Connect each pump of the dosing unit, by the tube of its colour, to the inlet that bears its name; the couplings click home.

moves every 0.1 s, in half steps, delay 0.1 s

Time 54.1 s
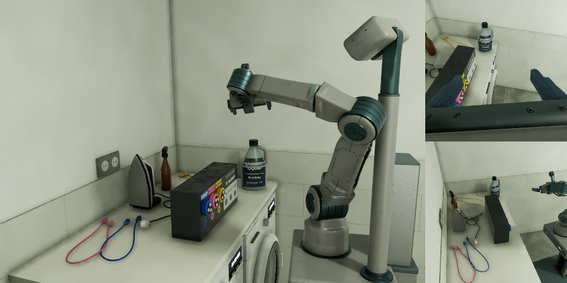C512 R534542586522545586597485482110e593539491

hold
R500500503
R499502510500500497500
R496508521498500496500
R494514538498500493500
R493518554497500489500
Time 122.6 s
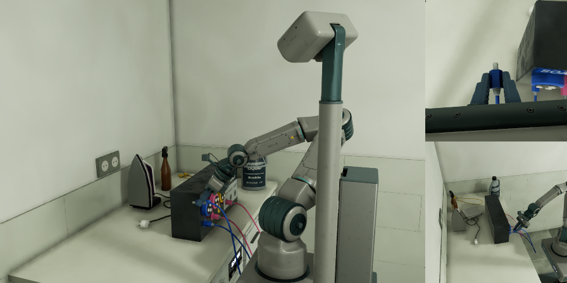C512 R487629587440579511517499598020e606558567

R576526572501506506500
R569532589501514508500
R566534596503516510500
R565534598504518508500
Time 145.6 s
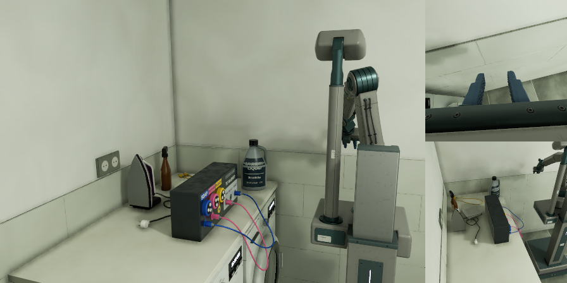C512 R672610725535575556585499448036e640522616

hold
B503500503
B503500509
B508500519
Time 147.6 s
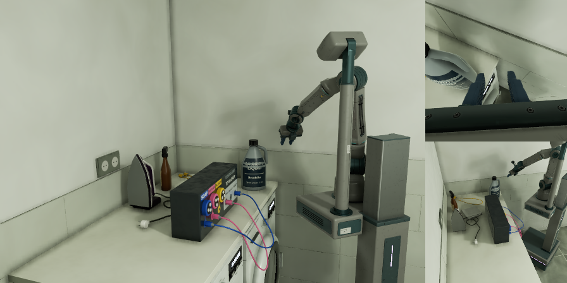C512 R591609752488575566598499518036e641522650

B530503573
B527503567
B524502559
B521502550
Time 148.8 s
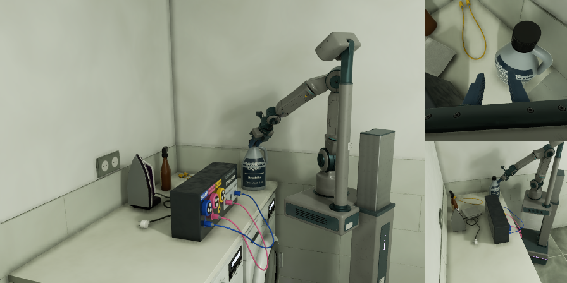C512 R550609741465575557585499553036e633522663

B503501508
B503501509
B504501510
B504501511
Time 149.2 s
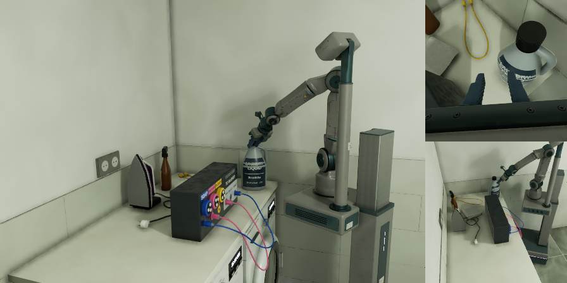C512 R548609739464575556584500554036e632522663

B505501512
B506501513
B506501514
B506501515
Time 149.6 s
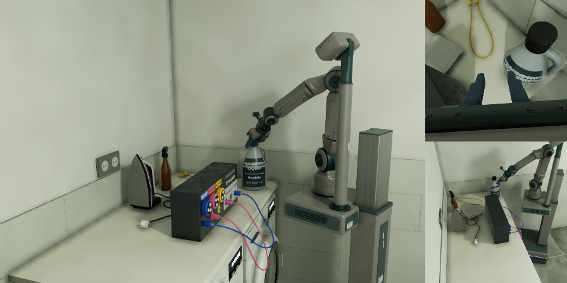C512 R545609738463575555582500557036e631522664

B507501516
B507501518
B507501517
B507501517
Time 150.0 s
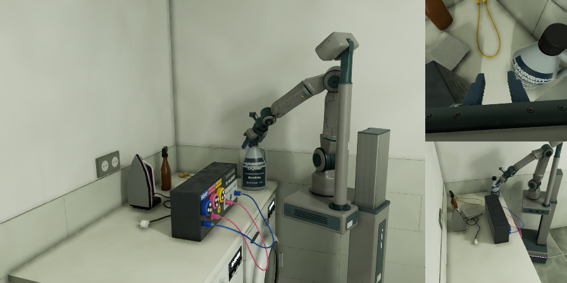C512 R539609734460575553579500561036e630522666

R501500499 B508501519
B508501518
B507501518
B507501517
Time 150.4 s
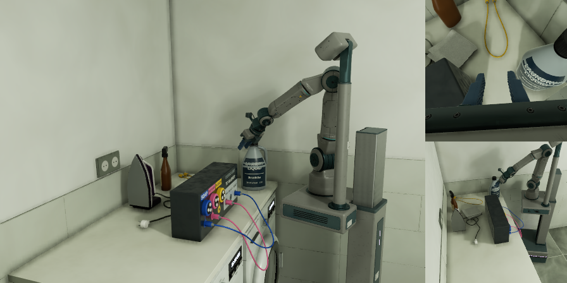C512 R535609731457575551576500565036e628522667

B507501518
B507501517
B506501516
B506501515
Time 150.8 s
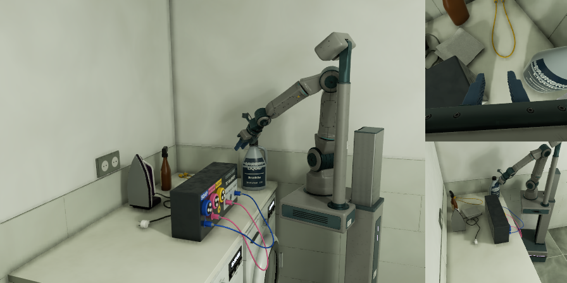C512 R529609727454575549573499569036e626522668

R500500500 B505501515
B505501513
B504501511
B504501510
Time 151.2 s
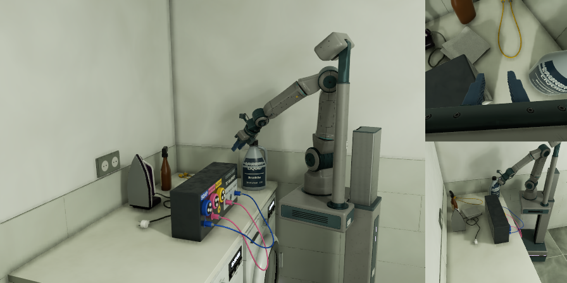C512 R525609725453575547570499572036e625522669

B503501509
B502501508
B502501506
hold
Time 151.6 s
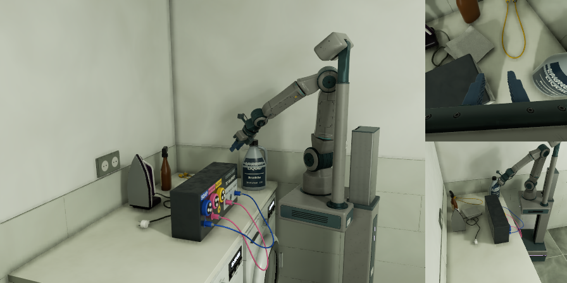C512 R523609723452575546568499573036e624522670

hold
hold
B500501501
B500501502
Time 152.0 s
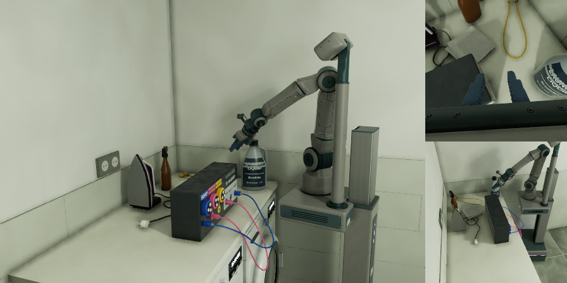C512 R523609722451575545568499574036e624522670

B501501503
B501501504
B501501505
B501501504
